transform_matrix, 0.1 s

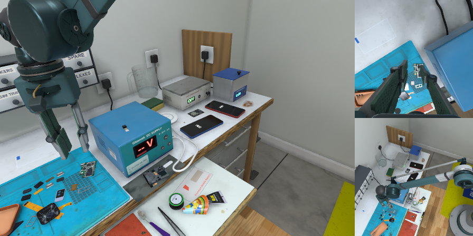R 989 -469 76, 0 0 -100, -97 -23 0, 40. Camera 663 -40 412, 6 -85 -52, -100 -3 -6
matrix: 0.228 -0.974 -0.001 0.989 -0.974 -0.228 0.000 -0.469 0.000 0.001 -1.000 0.076; gripper: 0.040

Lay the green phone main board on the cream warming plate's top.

matrix: 0.236 -0.972 -0.001 0.989 -0.972 -0.236 0.000 -0.469 0.000 0.001 -1.000 0.071
